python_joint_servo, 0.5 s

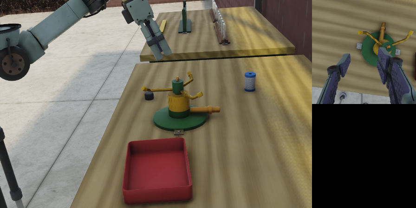R joints -20 113 66 104 82 97 -73, 642 -298 183, 35 -14 -93, -28 -96 4, 54. Torso joints 547. Base. Camera 339 -1166 431, 28 87 -41, 94 -34 -8
arm.servo_j([-0.347, 1.977, 1.159, 1.817, 1.431, 1.698, -1.274])
arm.gripper.move(0.054)
torso.move(0.547)
base.move(0.000, 0.000, 0.000)

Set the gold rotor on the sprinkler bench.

arm.servo_j([-0.274, 1.921, 1.187, 1.832, 1.589, 1.544, -1.030])
